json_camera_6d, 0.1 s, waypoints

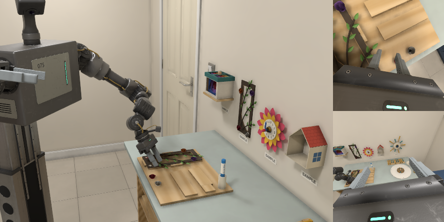R -310 -81 733, 96 11 26, 24 17 -96, 110. L -43 235 1439, 50 86 9, -38 31 -87, 39. Base. Camera 770, 0 -94 -33
{"right": {"position": [-0.310, -0.081, 0.733], "rotation": [0.153, -0.978, -0.139, 0.236, 0.173, -0.956], "gripper": 0.110}, "left": {"position": [-0.043, 0.235, 1.439], "rotation": [0.783, -0.401, -0.476, -0.376, 0.306, -0.875], "gripper": 0.039}, "base": [0.000, 0.000, 0.000]}

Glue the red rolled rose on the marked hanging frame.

{"right": {"position": [-0.310, -0.081, 0.733], "rotation": [0.153, -0.978, -0.139, 0.237, 0.173, -0.956], "gripper": 0.110}, "left": {"position": [-0.064, 0.252, 1.411], "rotation": [0.779, -0.387, -0.494, -0.400, 0.301, -0.866], "gripper": 0.039}, "base": [0.000, 0.000, -0.001]}
